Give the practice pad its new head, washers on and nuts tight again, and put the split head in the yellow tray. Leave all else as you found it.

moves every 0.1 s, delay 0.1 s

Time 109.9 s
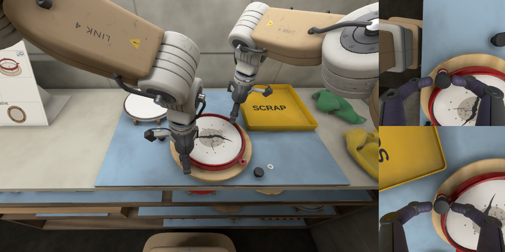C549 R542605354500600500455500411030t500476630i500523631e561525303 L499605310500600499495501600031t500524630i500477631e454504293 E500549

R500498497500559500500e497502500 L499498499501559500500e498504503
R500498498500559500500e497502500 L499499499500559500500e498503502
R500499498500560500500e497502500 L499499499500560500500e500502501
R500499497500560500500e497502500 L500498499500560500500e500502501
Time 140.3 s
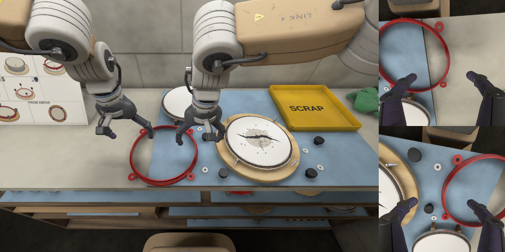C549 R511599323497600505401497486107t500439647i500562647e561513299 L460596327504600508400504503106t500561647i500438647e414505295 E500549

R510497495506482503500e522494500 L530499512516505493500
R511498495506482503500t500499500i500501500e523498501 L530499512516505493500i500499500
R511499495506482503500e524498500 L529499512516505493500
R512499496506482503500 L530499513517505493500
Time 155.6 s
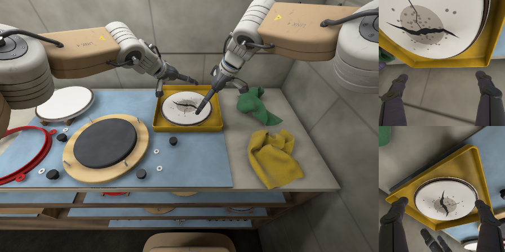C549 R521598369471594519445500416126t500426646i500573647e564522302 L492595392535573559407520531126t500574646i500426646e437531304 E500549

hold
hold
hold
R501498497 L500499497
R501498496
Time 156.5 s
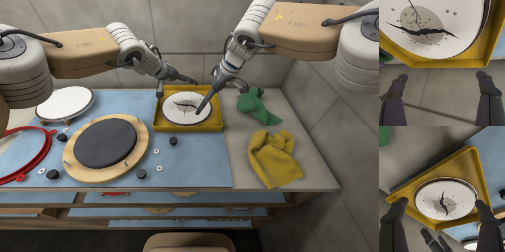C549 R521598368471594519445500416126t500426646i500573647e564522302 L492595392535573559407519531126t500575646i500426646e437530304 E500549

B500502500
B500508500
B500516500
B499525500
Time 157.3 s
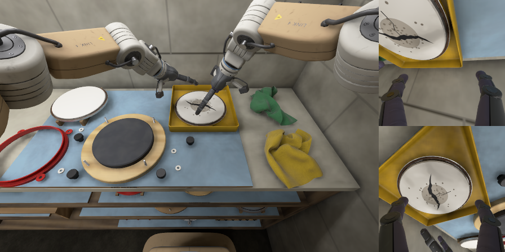C549 R520598368471594519445500416126t500426646i500573647e566522302 L491595392535573559407519531126t500575646i500426646e439530304 E500549

B499559500
B499564500
B499568501
B499571501
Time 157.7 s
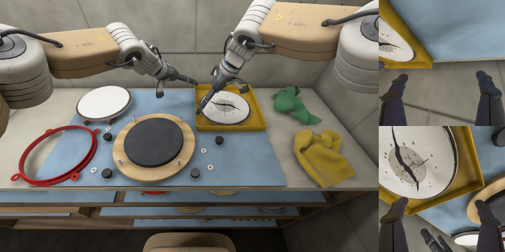C549 R521598368471594519445500416126t500426646i500573647e568522302 L491595392535573559407519531126t500575646i500426646e440530304 E500549

B499571500
B499572500
B499571501
B498569501
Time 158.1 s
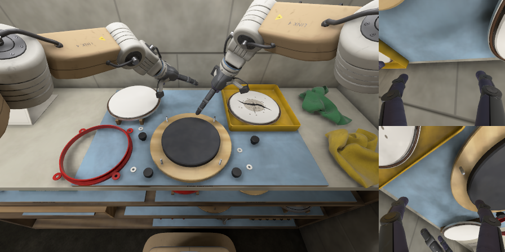C549 R521598368471594519445500416126t500426646i500573647e568522302 L491595392535573559407519531126t500575646i500426646e441530304 E500549

B498565500
B499562500
B499556501
B499549501
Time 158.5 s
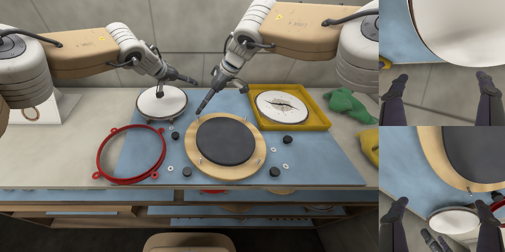C549 R521598368472594519445500416126t500426646i500573647e568522302 L492595392535573559407520531126t500575646i500426646e440530305 E500549

B499544500
B500535500
B500527500
B499519500
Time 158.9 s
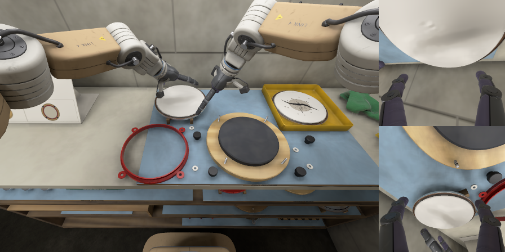C549 R521598368471594519445500416126t500426646i500573647e567522302 L492595392535573559407520531126t500575646i500426646e439531305 E500549

B499510500
hold
hold
hold
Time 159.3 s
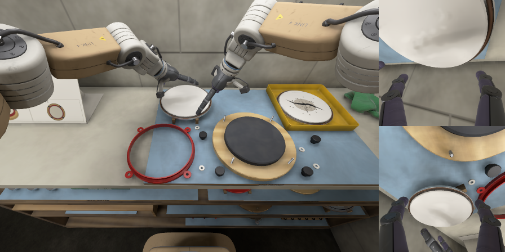C549 R521598368471594519445500416126t500426646i500573647e565522302 L492595392535573559407519531126t500575646i500426646e438530305 E500549

hold
hold
hold
hold
R499504499t500499500i500501500 L497503500
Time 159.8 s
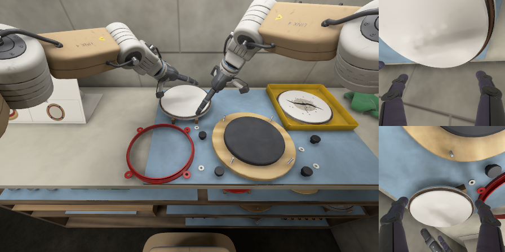C549 R521598368471594519445500416126t500426646i500573647e564522302 L491595392535573559407519531126t500575646i500426646e437530304 E500549

R497510500 L495509502
R497516500 L494515502
R498518499 L495517502
R499517498 L497516500
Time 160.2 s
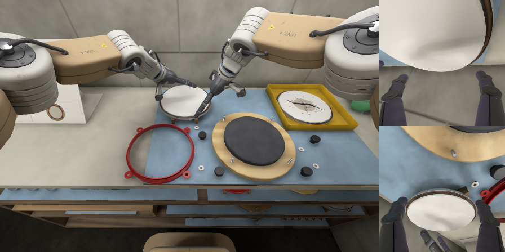C549 R520602369471594519445500416126t500425646i500574647e562526303 L490599393535573559407519531126t500575646i500426646e437534305 E500549

R500514498 L499513498
R501510498 L499510497
R501506497 L500507497
R501503497
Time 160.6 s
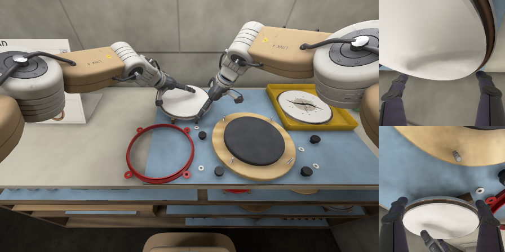C549 R519609369471594519445500416126t500425646i500574647e561530303 L489606394535573559407519531126t500575646i500426646e438538305 E500549

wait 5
L499498498
hold
hold
L499498497
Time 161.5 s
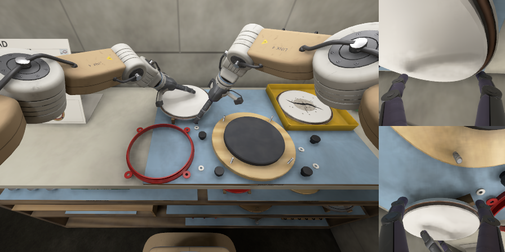C549 R519610369471594519445500416126t500425646i500574647e562531303 L489607394535573559407519531126t500575646i500426646e438539305 E500549

hold
Rt500505500i500495500
R499498498 L502498496
R497498500t500505500i500498500 L504499495
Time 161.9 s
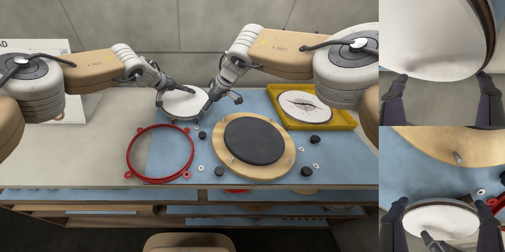C549 R519610369471594519445500416126t500428646i500572647e562531303 L489607394535573559407519531126t500575646i500426646e438539305 E500549

R496499501t500501501i500497502 L505499494
R495499501t500502501i500493503 L505499494
R496499500t500502501 L505498494
R496499500t500503501i500490503 L505498495
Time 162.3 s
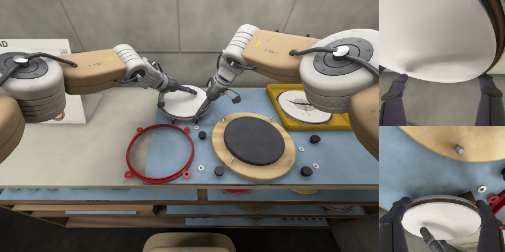C549 R518610371471594519445500416126t500430647i500574646e558532303 L491607392534573559407519531126t500577645i500426646e438538305 E500549

L505498496
R498499498t500504501 L504499496t500493502
Ri500492502 Lt500491503
Lt500489504
R499498498 L503498496t500488505
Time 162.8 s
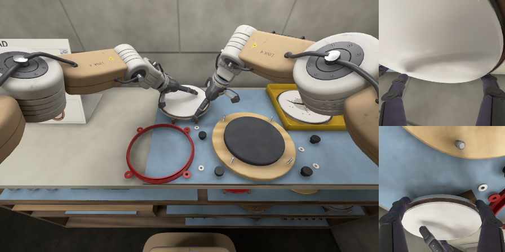C549 R517610371472594519445500417126t500430647i500574646e556533302 L492607392534573559407519531126t500580643i500426646e438538305 E500549

R499495498 L504494495t500488505
R499490498 L504490495t500487505
R498483497 L504484495t500487505
R498478495 L504479494t500486505
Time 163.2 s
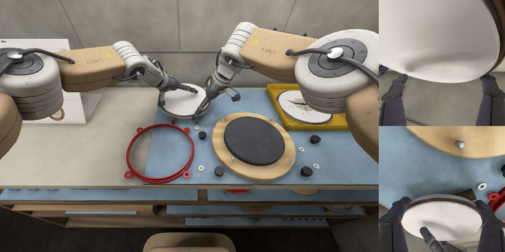C549 R517608371472594519445500416126t500430646i500573646e556532302 L491604392534573559407519531126t500579644i500426646e438537305 E500549

R499476488 L505476486t500485506
R500478478 L506478476t500485506
R501485465 L507486463e480482498
R501492456 L509494453t500486505e479485497
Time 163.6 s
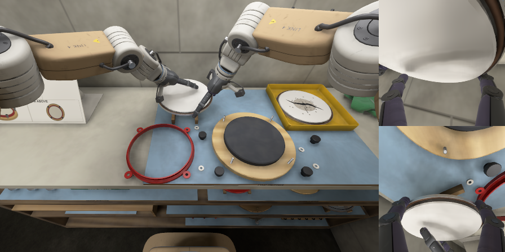C549 R518600365472594519445501417126t500429646i500573646e563524302 L492596386534572560407519531126t500576645i500426646e433530304 E500549

R500496452 L509498449t500486505e482489497
R500496452 L508498450e487490497
R500497454 L508499451e490492497
R499497458 L508499454t500486504
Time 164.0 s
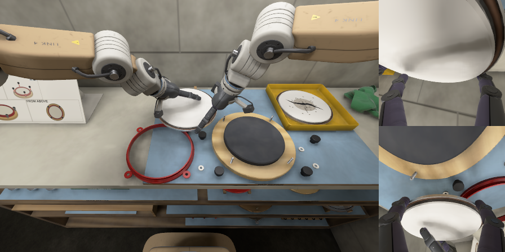C549 R520599345472594520444501417126t500429646i500573646e581518301 L493595367534572560407518531126t500575646i500426646e423524303 E500549

R499497462e513495496 L508499458
R499497466 L507499462
R498498469 L507499466t500486504
R498497474 L507498470
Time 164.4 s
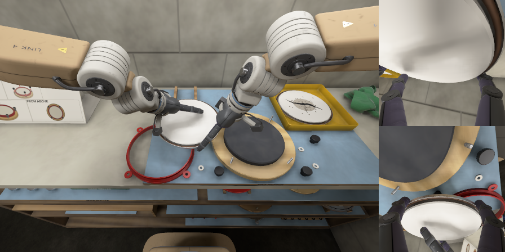C549 R521599330472594519444501417126t500429646i500573646e589516299 L494595351534572560407518531126t500574646i500426646e421521302 E500549

R497497479 L506498475
R497497483 L506499478
R497497487 L505499483
R497497491 L505499487
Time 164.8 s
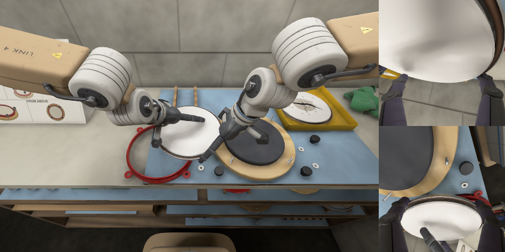C549 R522599321472594519445500417126t500429646i500573646e591515299 L495596343534573560407518531126t500575646i500426646e422520302 E500549

R496497495
L504498495
hold
L504498496
hold
B500493500
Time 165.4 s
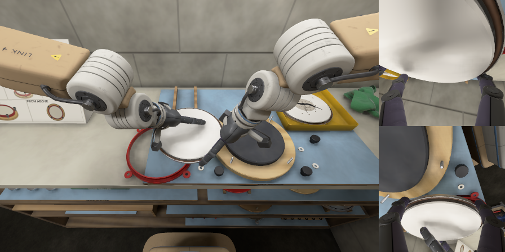C549 R522599319472594519445500417126t500429646i500573646e591515298 L495596341534573559407518531126t500574646i500426646e422520302 E500549

B501480500
B501466500
R501498501 B501455500
Lt500487505 B501446500
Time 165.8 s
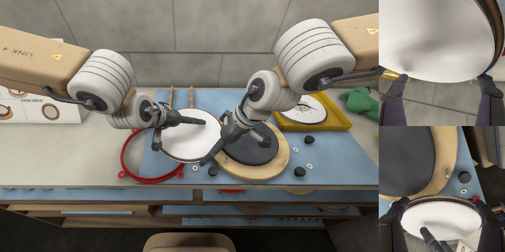C549 R522599319473594519445500417126t500429646i500573646e593515298 L496596341534573559407519531126t500574646i500426646e424520302 E500549

B502441500
B502438500
B501442500
B501446499
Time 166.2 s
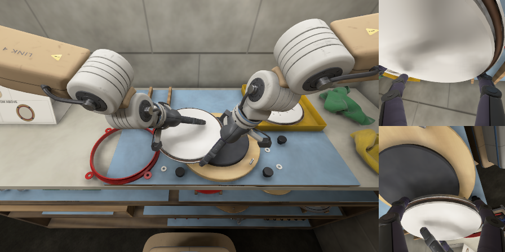C549 R522599320472594519445500417126t500429646i500573646e591515298 L495596341534573559407518531126t500575646i500426646e422520302 E500549

Lt500486504 B501455499
B501467500
B501482500
Lt500486504
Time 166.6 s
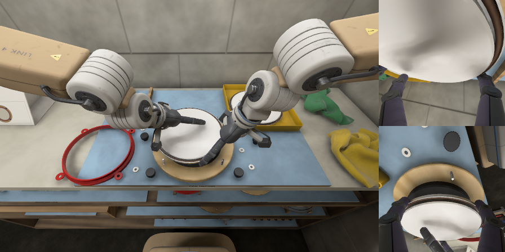C549 R521599320472594519445500417126t500429646i500573646e590515298 L494596341534573559407518531126t500575646i500426646e421520302 E500549

hold
Lt500486504
hold
hold
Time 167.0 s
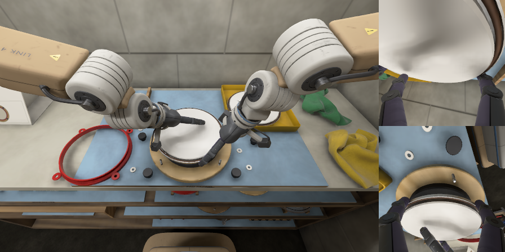C549 R522599319472594519445500417126t500429646i500573646e592515298 L495596341534573559407518531126t500574646i500426646e423520302 E500549

hold
hold
R496501501 L505502497
R497505501 L506506497
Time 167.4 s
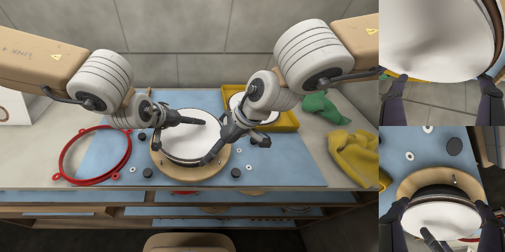C549 R522599319472594519445500417126t500429646i500573646e591515298 L495596341534573559407518531126t500574646i500426646e422520302 E500549

R497509501 L506510497
R497511501 L505512497
R496509501 L504511497
R496506501i500494502 L504508496
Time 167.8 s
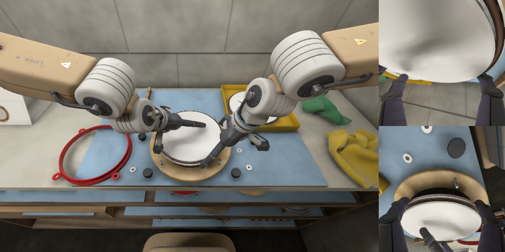C549 R522604320472594518445500417126t500429646i500572646e591518299 L496600341534573559407518531126t500575646i500426646e423523303 E500549

R496502500 L504504496
L504500496
hold
hold
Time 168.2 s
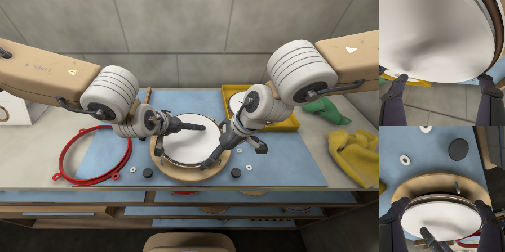C549 R522606320472594519445500417126t500429646i500572646e591520300 L496603341534573559407518531126t500574646i500426646e423525304 E500549

hold
R496499501500500501500 L504500497499500499500
R496500501 L505502497
R496501501 L504503496499500499500
R496501500 L504503496
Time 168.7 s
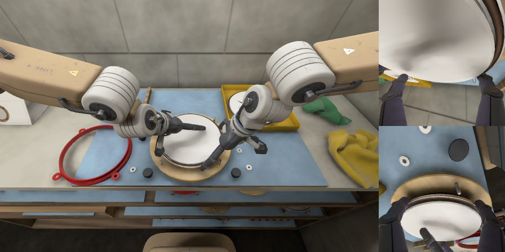C549 R522607320473594518444500417126t500429646i500572646e591520300 L496604341534573559407518531126t500574646i500426646e423526304 E500549

R495501500 L504503496
R496501500 L504503496t500487504
R496500501
hold
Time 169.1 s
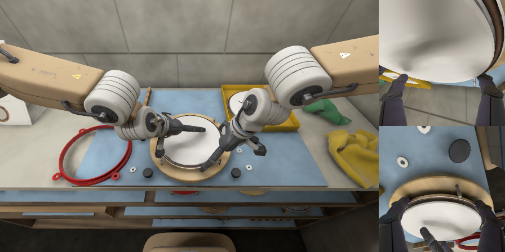C549 R522608320472594518444500417126t500429646i500572646e591522300 L496605341534573559407518531126t500574646i500426646e423527304 E500549

L504499496
hold
R496497500t500504502i500496502 L503499497
R498497498t500501501i500499501 L500498499
R501497496t500499500i500501500 L496498501
R504498495t500497500i500502500 L494498502t500489504
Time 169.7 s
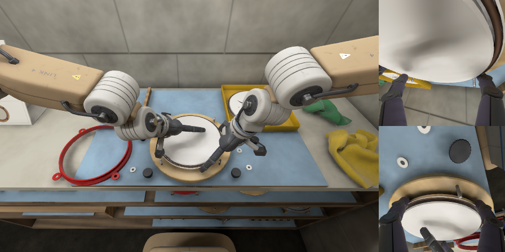C549 R523609320472594518444500417126t500428646i500573646e592522300 L496606342534573559407519531126t500574646i500426646e423527304 E500549

R505496495t500498500 L494497503t500494502
R503490496 L496490502t500499501
R501482498 L499482500t500504499
R500474499 L500475499t500509497e500481496
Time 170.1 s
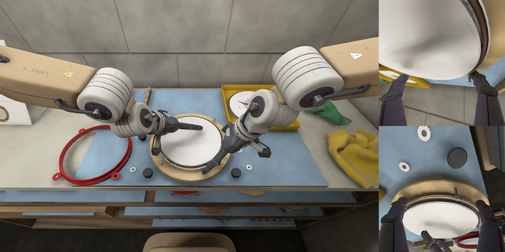C549 R524608318472594518445500417126t500425646i500575646e594521299 L494605343535573558407520531121t500563650i500426646e420527303 E500549

R500472499i500499500 L499472499t500509496
R500481499 L499481499t500507497
hold
hold
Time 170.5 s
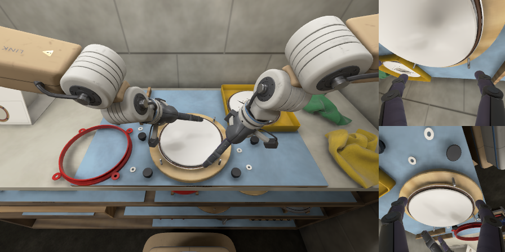C549 R524597318471594519445500417126t500425646i500574647e595515297 L493594343535573559407520531126t500573646i500426646e419519302 E500549

L500499499
hold
hold
L501498499
R499499500 L501499500
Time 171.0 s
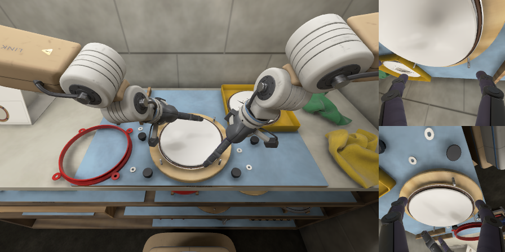C549 R524597318471594518445500417126t500425646i500574646e595515297 L493594343535573558407520531126t500575646i500426646e419519302 E500549

L501499500
hold
hold
R500498498
R498498499499503499500t500512500i500488500 L497499497498499501500t500488500i500513500
